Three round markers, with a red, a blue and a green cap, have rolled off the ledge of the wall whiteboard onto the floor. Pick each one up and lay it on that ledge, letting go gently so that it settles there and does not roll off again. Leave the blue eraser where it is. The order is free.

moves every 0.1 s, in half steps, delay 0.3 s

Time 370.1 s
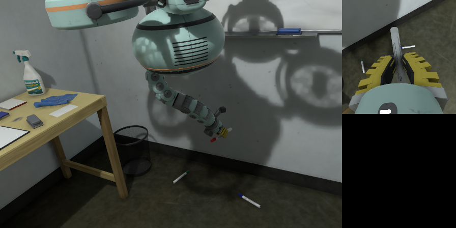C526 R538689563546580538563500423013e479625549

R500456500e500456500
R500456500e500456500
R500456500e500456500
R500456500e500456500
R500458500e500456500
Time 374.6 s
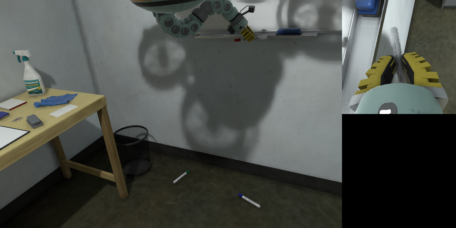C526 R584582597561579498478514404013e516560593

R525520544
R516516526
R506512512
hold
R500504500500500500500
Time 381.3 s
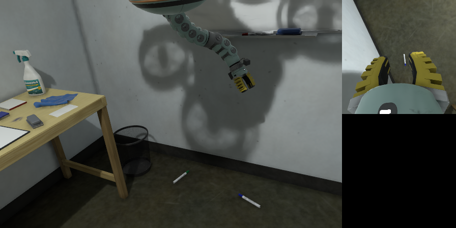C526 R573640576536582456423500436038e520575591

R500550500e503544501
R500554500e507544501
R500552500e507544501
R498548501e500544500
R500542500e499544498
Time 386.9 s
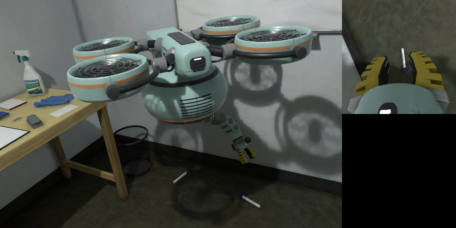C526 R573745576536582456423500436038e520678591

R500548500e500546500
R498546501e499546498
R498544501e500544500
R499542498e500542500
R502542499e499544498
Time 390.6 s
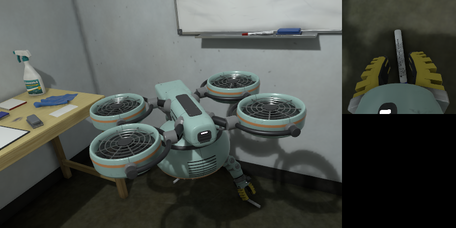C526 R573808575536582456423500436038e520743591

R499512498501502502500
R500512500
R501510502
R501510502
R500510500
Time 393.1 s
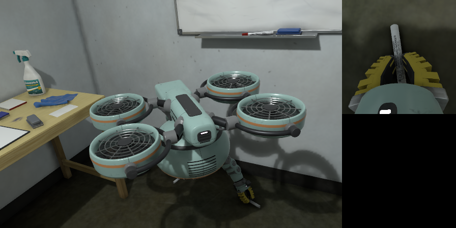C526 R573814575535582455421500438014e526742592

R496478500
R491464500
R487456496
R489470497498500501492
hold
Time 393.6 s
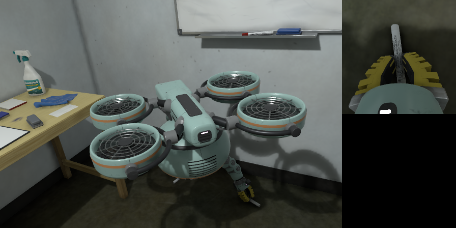C526 R572811575535583456422501438015e522743591

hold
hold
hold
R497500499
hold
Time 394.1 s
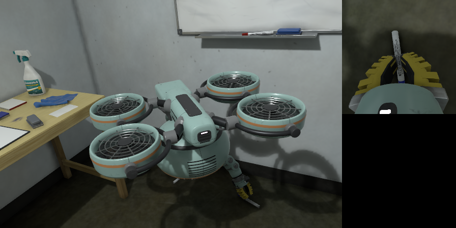C526 R571806575535583456422500438009e517744590

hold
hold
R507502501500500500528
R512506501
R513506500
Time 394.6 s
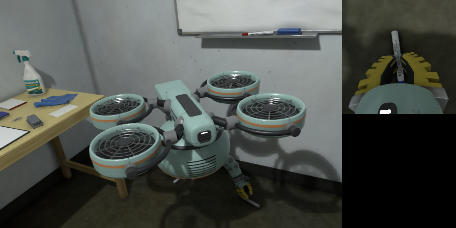C526 R571806575535583456422500438009e517744590

R512502501499498498500
R507502501
hold
hold
hold
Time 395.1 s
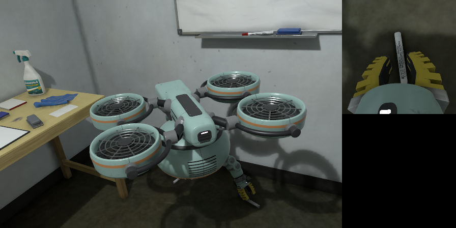C526 R573807575536582456422500437035e519743590

R499502498
R499504498
R496508497
R497510499
R497510499
R500510500
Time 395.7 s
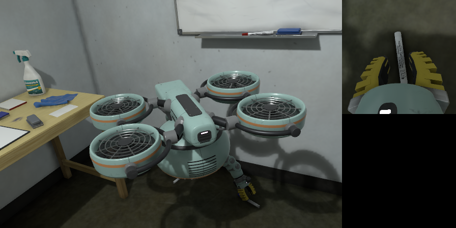C526 R573808575536582456422500437038e520743590

R499512498501502502500
R500512500
R500510500
R501510502
R498510501
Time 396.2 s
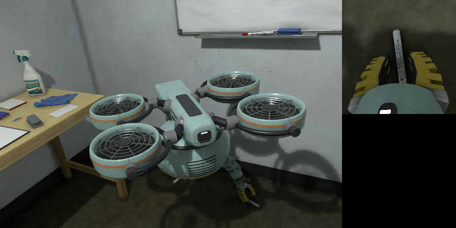C526 R573810574535582455422500438038e521743591

R498508501
R500506500
R500508500
R500508500
R498508501
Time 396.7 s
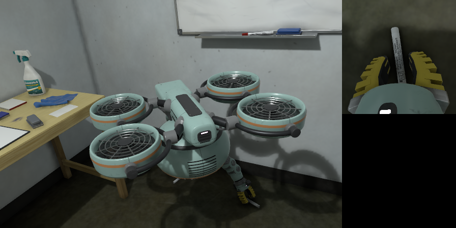C526 R572813574535582455421500438038e524743591

R501506502
R500500500
hold
R500500500
hold
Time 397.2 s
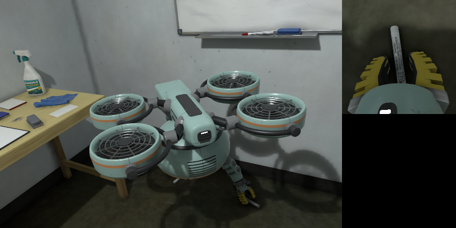C526 R572814574535582455421499438039e526742592

hold
hold
R501500502502500499470
hold
hold
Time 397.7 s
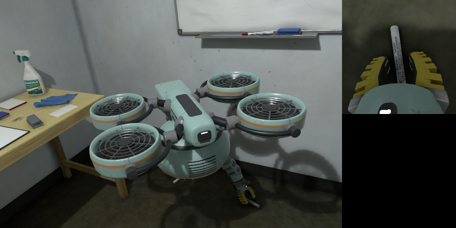C526 R572814574535582455421500438039e525742592

hold
hold
hold
hold
R505500502
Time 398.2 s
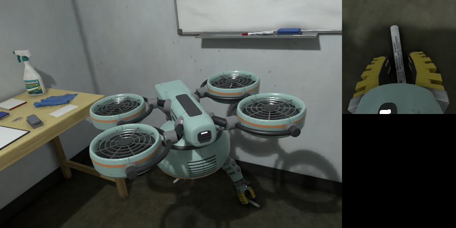C526 R572814574535583456421500438034e525742591

hold
hold
R502498499499500498500
R500490500499500498496
R496478500
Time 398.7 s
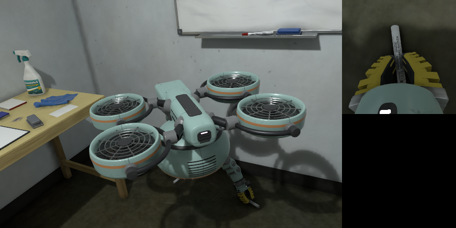C526 R572814575535583456421500438014e525742591

R488464499
R487458497
R489470497
hold
hold
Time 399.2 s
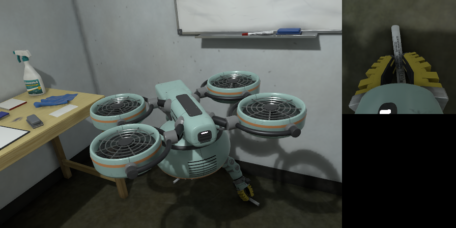C526 R571809575535583456422501438013e519744590

hold
hold
R497498499
R497494499e500494504
R497488499e500486504
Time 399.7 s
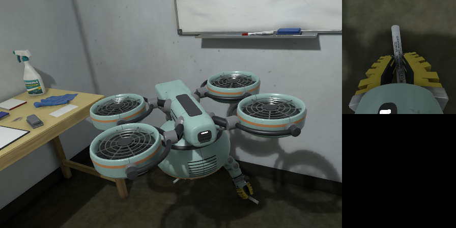C526 R571806575535582456422501438013e516744590

R502480499e501478502
R503474501e500472500
R503466501e500466500
R500460500e500460500
R497454499e497456499
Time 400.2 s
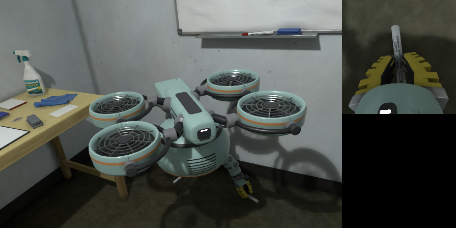C526 R570803574535582456422500438013e516742590

R497448499e497454499
R500446500e496452500
R503448501e498454501
R503454501e501456502
R502456499e500456500
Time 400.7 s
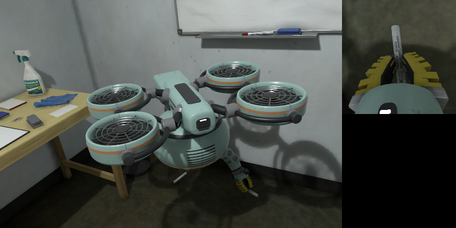C526 R570792574535582456422500438013e515732590

R502456499e502456499
R500456500e500456500
R500458500e500456500
R500456500e500456500
R502456499e502456499
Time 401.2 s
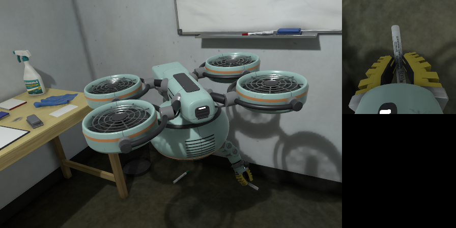C526 R571780574535582456422500438013e515720590

R500454500e500456500
R500456500e500456500
R500458500e501456502
R500460500e503456501
R500454500e500454500
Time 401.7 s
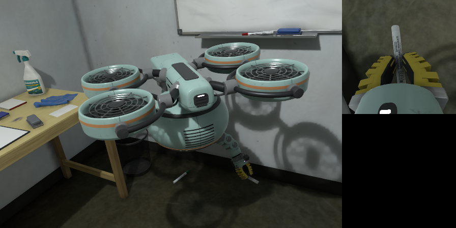C526 R571769574535582456422500438013e515709590

R500454500e500454500
R500452500e500454500
R500454500e500454500
R500456500e500454500
R500454500e500454500
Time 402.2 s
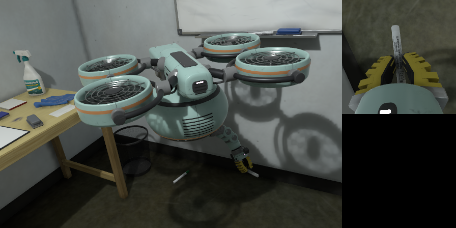C526 R570758574535582456422500438013e515698590

R500454500e502454499
R500452500e500454500
R500456500e502454499
R500454500e500454500
R500454500e500454500
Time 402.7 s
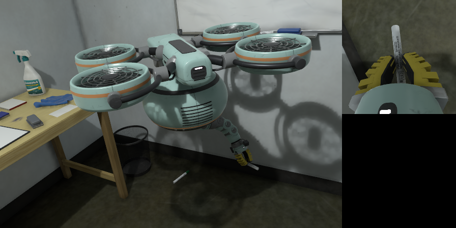C526 R570746575535582456422500438013e515686590

R500452500e500454500
R500454500e500454500
R501454502e501454502
R500456500e501454502
R502454499e502454499
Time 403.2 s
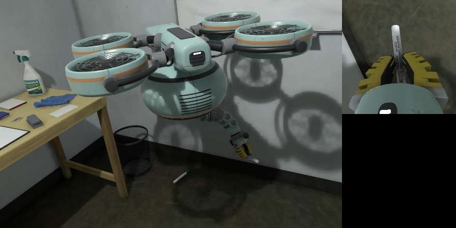C526 R570734574535582456422500438013e515675590

R500454500e502454499
R500452500e500454500
R500454500e500454500
R500456500e500456500
R500456500e500456500
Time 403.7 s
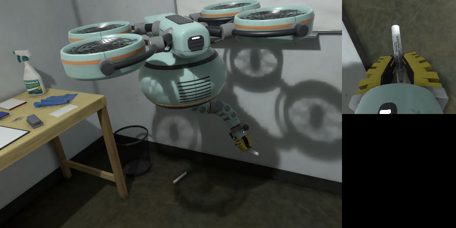C526 R571723575535582456422500438013e515663590

R500458500e500456500
R500460500e503456501
R500466500e504456500
R500474500e504464500
R500482500e502476499
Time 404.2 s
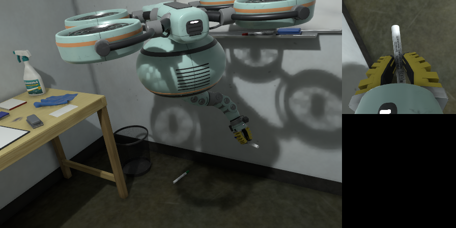C526 R570712575535582456422500438013e515652590

R497490499e498490501
R497494499
hold
hold
hold
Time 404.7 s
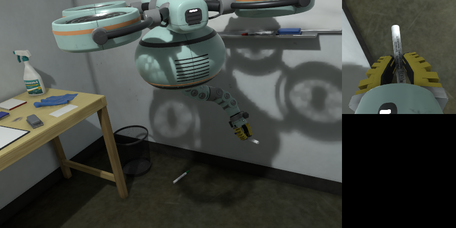C526 R571706575535582456422500438013e516644590

R500494500
R500486500e502486499
R500478500e502476499
R503470501e504466500
R501464502e500464500
R500456500e500458500
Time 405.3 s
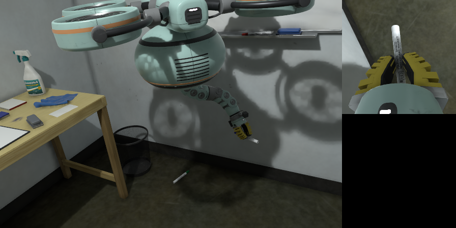C526 R570705574535582456422500438013e516643590

R499450498e497454499
R500442500e496452500
R500444500e496452500
R500450500e500454500
R502456499e503454501
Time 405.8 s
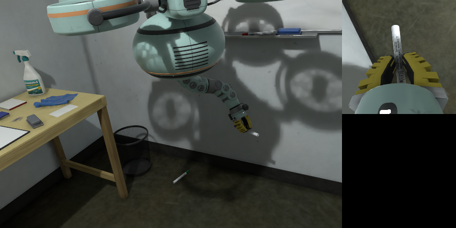C526 R570694574535582456422500438013e516634590

R503456501e503454501
R503454501e500454500
R500452500e499456498
R499454498e500456500
R500454500e500454500
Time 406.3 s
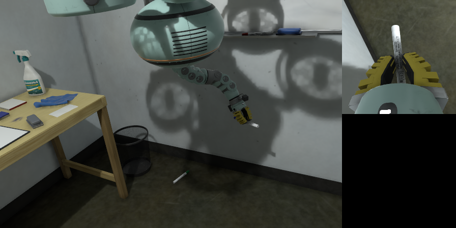C526 R571682575535582456422500438013e515622590

R501456502e501454502
R501456502e502456499
R500456500e500456500
R499456498e500456500
R500458500e501456502
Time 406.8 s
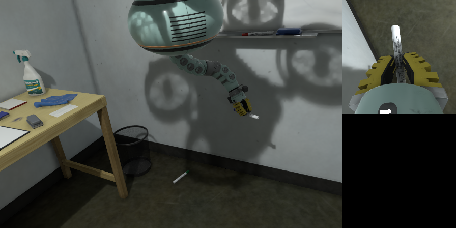C526 R571670575535582456422500438013e515610590

R500454500e500456500
R500454500e500456500
R500454500e500456500
R500458500e502456499
R502456499e502456499
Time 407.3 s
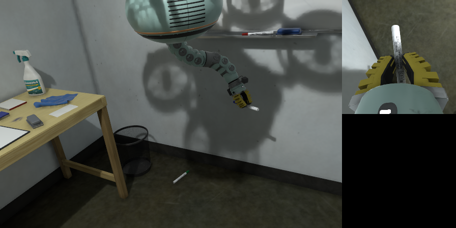C526 R571659575535582456422500438013e515599590

R500456500e500456500
R500454500e498456501
R500456500e500456500
R500458500e502456499
R500458500e503456501
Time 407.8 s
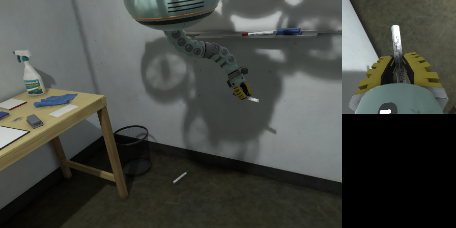C526 R571648575535582456422500438013e515588590

R500456500e501454502
R500452500e500454500
R500454500e500454500
R500458500e502456499
R500464500e504456500
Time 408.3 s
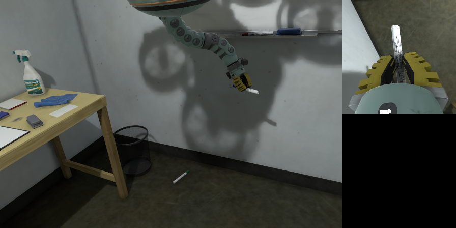C526 R571637575535582456422500438013e515577590

R500470500e504460500
R498478501e503472501
R497488499e500486500
hold
hold
